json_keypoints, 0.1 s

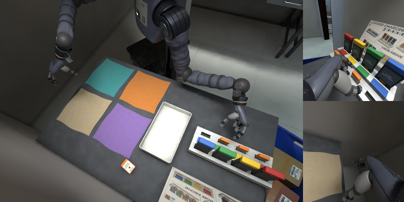R 623 21 200, 0 0 -100, 100 0 0, 96, tips 15 -12 123, 21 106 124, 4 106 125, -13 107 122, -28 104 102. L 24 672 116, 71 14 -69, 18 -98 -1, 41, tips 15 -8 124, 15 -85 125, 6 -44 74, -10 -40 66, -21 -39 60. Base. Camera 425 732 891, -18 -45 -88, -88 48 -6
{"right": {"points": [623.1, 21.1, 319.8, 565.0, 21.1, 199.9, 681.0, 21.1, 199.8], "thumb": [15.0, -12.1, 123.1], "index": [21.1, 105.6, 124.2], "middle": [4.0, 106.3, 125.3], "ring": [-12.5, 106.7, 121.6], "little": [-28.1, 104.4, 102.2]}, "left": {"points": [-60.6, 656.2, 199.7, 29.8, 642.5, 116.2, 18.7, 702.5, 116.5], "thumb": [15.0, -8.3, 124.3], "index": [14.8, -84.8, 125.1], "middle": [6.4, -43.7, 74.3], "ring": [-9.7, -39.9, 66.1], "little": [-21.1, -38.8, 59.8]}, "base": [0.0, 0.0, 0.000]}

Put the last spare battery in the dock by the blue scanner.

{"right": {"points": [622.9, 20.9, 319.7, 564.9, 20.9, 199.7, 680.9, 20.9, 199.7]}, "left": {"points": [-27.8, 628.8, 197.4, 58.5, 605.7, 111.6, 53.6, 666.8, 112.2], "thumb": [15.0, -8.0, 124.3], "index": [14.8, -84.9, 125.1], "middle": [6.4, -43.7, 74.4], "ring": [-9.7, -39.8, 66.1], "little": [-20.8, -38.8, 59.8]}}
